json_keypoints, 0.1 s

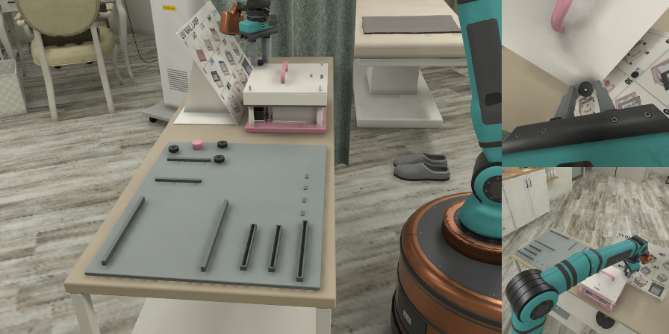R 761 77 137, 0 0 -100, 29 96 0, 35. Camera -35 1363 610, 48 -73 -48, -85 -53 -5
{"arm": {"points": [761.1, 77.1, 257.0, 753.4, 51.0, 136.9, 769.1, 103.7, 137.1]}}

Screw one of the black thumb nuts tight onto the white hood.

{"arm": {"points": [761.6, 76.9, 256.8, 769.2, 50.8, 136.7, 753.8, 103.6, 136.9]}}
